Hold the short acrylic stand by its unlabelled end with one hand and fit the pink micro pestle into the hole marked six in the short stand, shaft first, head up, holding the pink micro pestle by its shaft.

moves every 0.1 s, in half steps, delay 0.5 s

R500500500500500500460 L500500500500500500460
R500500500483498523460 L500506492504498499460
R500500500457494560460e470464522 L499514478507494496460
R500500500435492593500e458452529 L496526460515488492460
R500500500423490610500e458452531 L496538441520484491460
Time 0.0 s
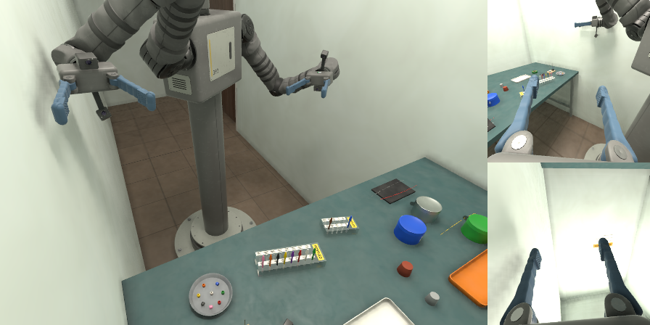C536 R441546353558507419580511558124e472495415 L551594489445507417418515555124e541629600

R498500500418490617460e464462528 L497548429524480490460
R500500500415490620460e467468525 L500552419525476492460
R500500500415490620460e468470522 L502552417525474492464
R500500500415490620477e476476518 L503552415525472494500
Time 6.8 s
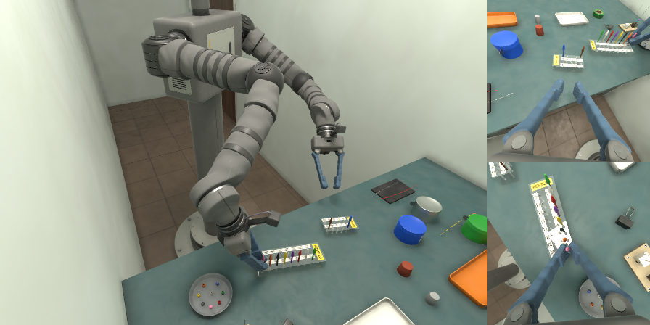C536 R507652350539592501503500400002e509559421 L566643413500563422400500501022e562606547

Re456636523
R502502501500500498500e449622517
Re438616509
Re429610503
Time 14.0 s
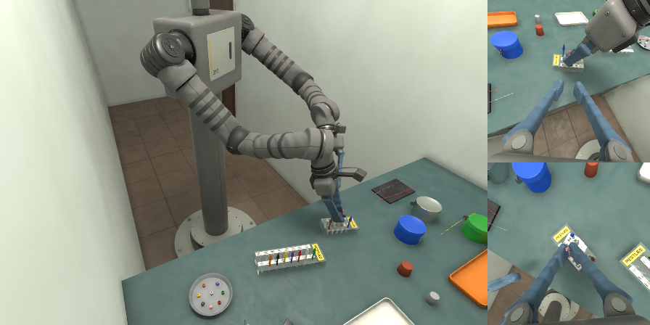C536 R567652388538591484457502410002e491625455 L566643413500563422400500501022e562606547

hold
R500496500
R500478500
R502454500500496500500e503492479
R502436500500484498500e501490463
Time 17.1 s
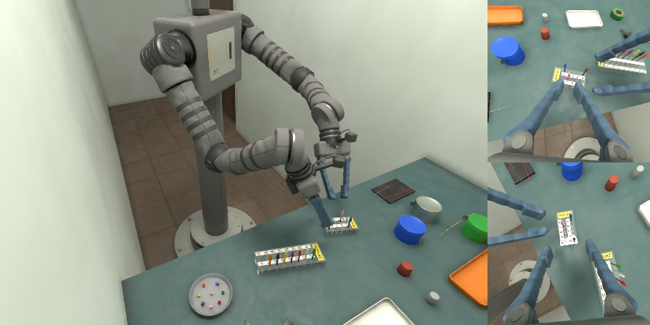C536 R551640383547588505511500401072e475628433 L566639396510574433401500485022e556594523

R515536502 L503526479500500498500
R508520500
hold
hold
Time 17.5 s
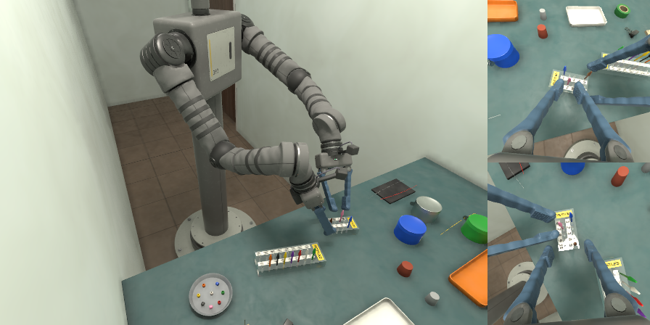C536 R555650384547588506512500401066e478629439 L567646390510574434401499485018e551593517

R500500500500502500475 L500502500500500500482
R500500500
hold
hold
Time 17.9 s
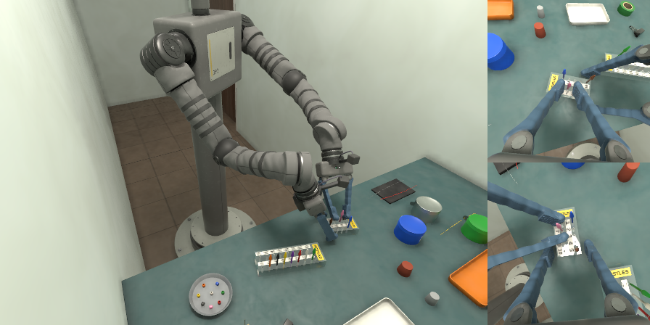C536 R558656384547588505511500401066e481629443 L568650387510574434401500485018e546593512

hold
hold
hold
hold
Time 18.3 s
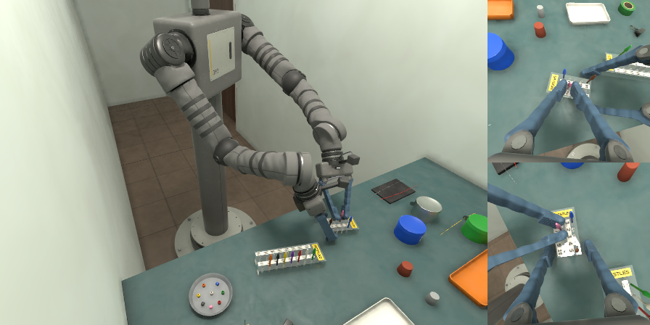C536 R558656384547588505511500401066e481629444 L568651387510574434401500485003e545593512

R500500500500500500490 L500488500
L500478500
L500466500
L502464500
L502464500
L504470501
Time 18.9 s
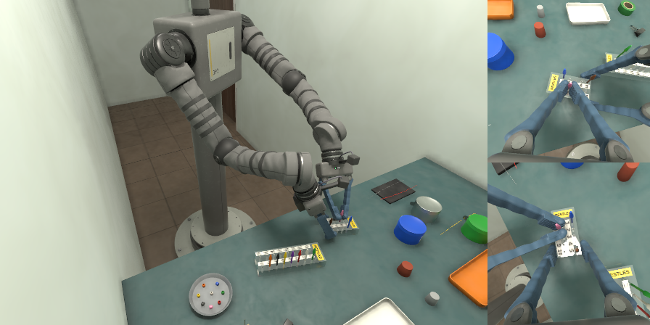C536 R558656384547588505511500401049e481629444 L568651387510574434401500485002e545593512

L511482501
L519492501
L519500501
L517506502
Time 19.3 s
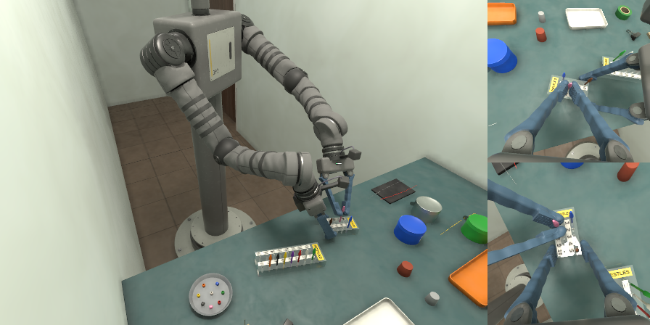C536 R558656384547588505511500401049e481629444 L568646387510574434401500485002e547591512

L511508501
hold
L502504500
hold
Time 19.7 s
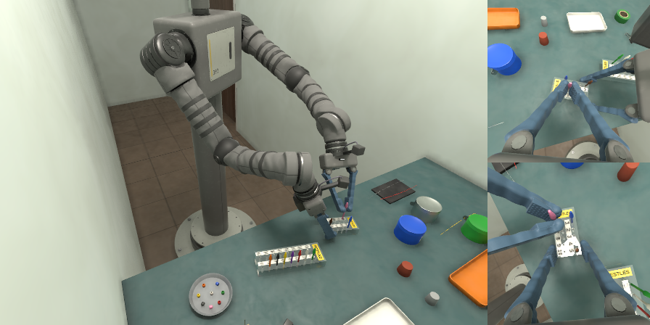C536 R558656384547588505511500401049e481629444 L570643387510574434401500485002e549589512

hold
hold
hold
L500504500
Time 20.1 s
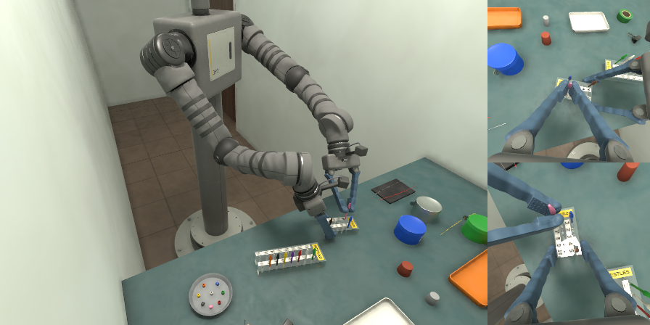C536 R558656384547588505511500401049e481629444 L571644387510574434401500485002e548589512

L500506500
L500508500
L500508500
L500508500
L500508500
L500508500
hold
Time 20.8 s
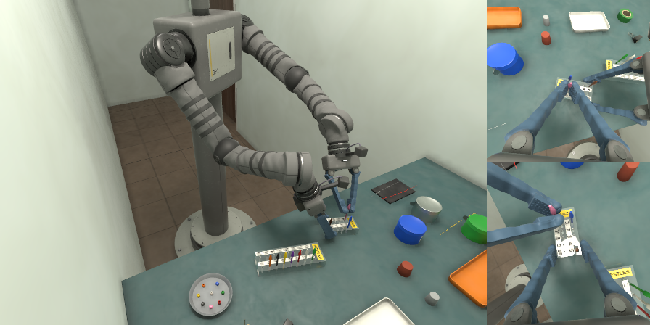C536 R558656384547588505511500401049e481629444 L571644387510574434401500485002e548589512

hold
hold
hold
L500506500
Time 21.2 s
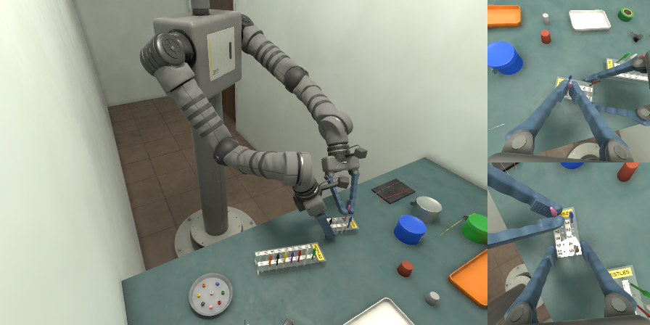C536 R558656384547588505511500401049e481629444 L571646387510574434401500485002e548590512

L500514500
L500520500
L500522500
L500520500
L500516500
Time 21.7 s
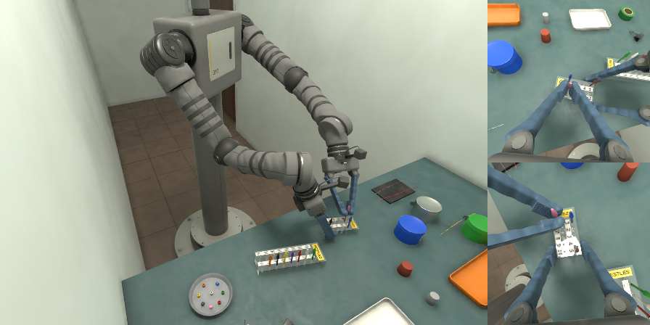C536 R558656384547588505511500401049e481629444 L571646387510574434401500485002e547590512

hold
hold
hold
L500500500500500500514
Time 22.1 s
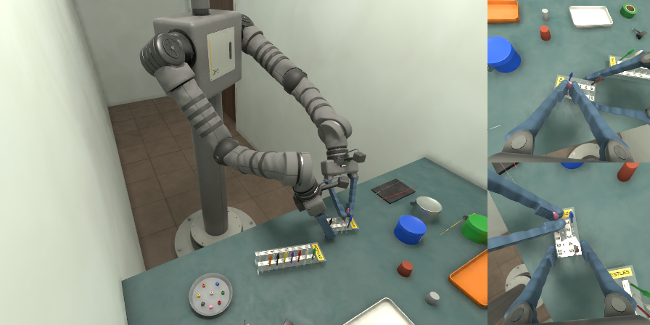C536 R558656384547588505511500401049e481629444 L571649387510574434401500485002e546591511

L500496500
L500480500
L500458500
L502432500
R500500500500500500523 L503414505
L511408520
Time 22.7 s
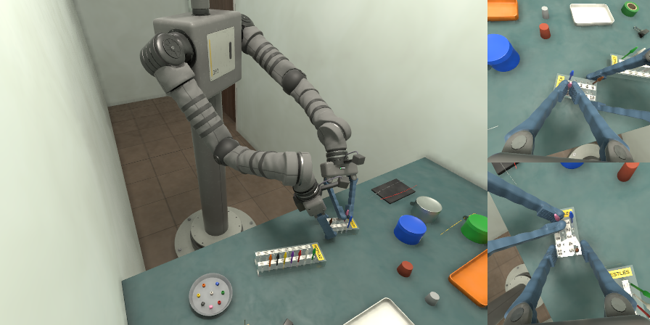C536 R558656384547588505511500401049e481629444 L571651387510574434401500485002e545592511

R498496500 L519410536
R491480498 L526424547
R481458499 L526438547
R466432496 L519456536
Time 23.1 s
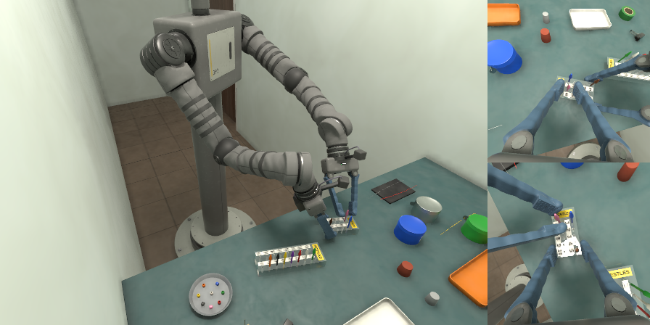C536 R558656384547588505511500401049e481629444 L571645387510574434401500485020e548590512

R456412497 L513472526
R453404495 L508484515
R458410496
R467430498
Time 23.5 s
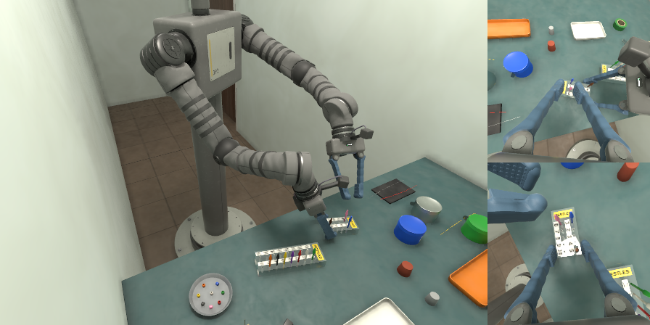C536 R558656384547588505511500401062e481629443 L574631392511574434401500484020e556584518

R477452498
R487474499
R494488500
hold
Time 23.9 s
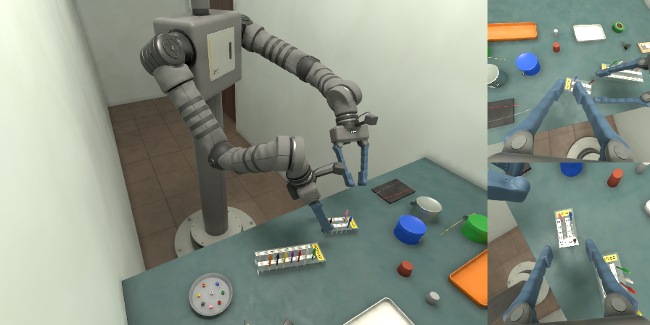C536 R551643383547588504510499401072e477629437 L576625396510574434401500485020e561582523

hold
hold
hold
hold
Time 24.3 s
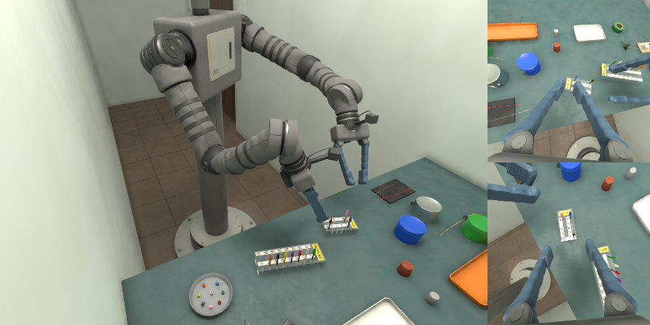C536 R547634383547588504510499401072e473628429 L577625397510574434401500485020e561582523

hold
hold
hold
hold
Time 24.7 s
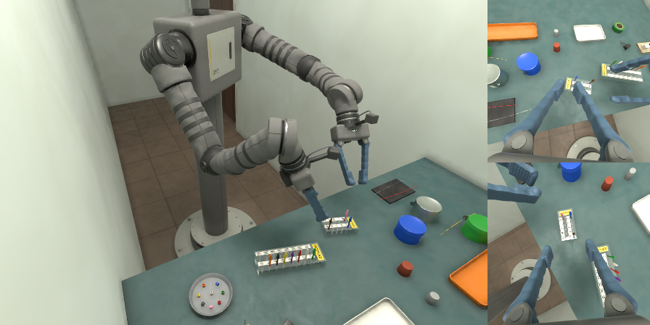C536 R547633383547588505511500401072e472627429 L577625397510574434401500485020e561582523

hold
hold
hold
hold
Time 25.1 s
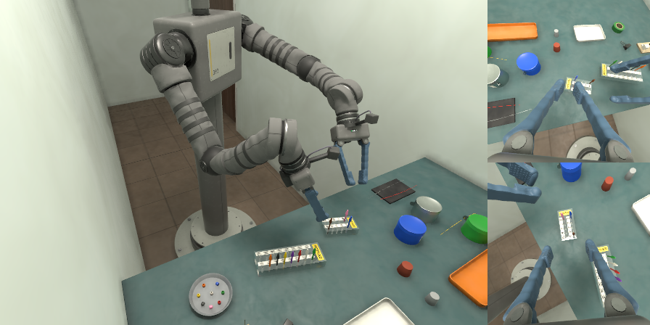C536 R547633383547588505511500401072e472627429 L577625397510574434401500485020e561582523

hold
hold
hold
hold
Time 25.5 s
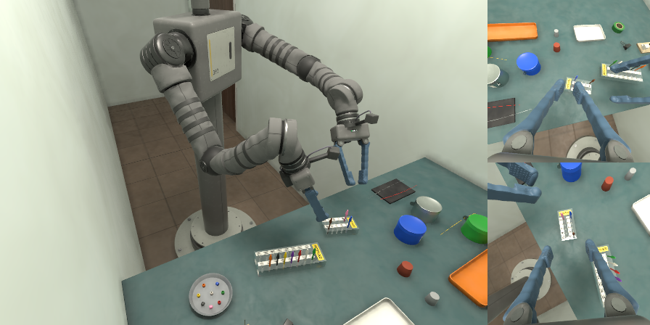C536 R547633383547588505511500401072e472627429 L577625397510574434401500485020e561582523

done
